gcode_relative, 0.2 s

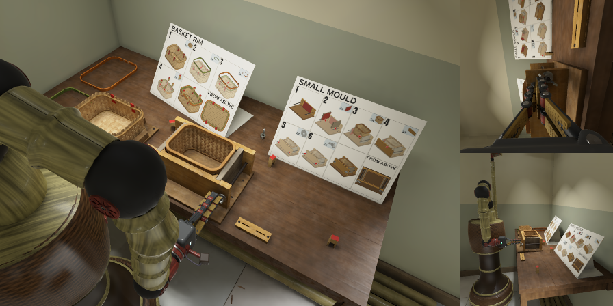R 495 -116 84, 84 55 0, 0 0 -100, 0. Base. Camera 263 -578 869, 34 57 -75, 89 -45 6

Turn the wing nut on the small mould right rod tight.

G91 G1 X17.4 Y-26.3 Z-3.4 A0.0 B0.0 C0.0 S0.2
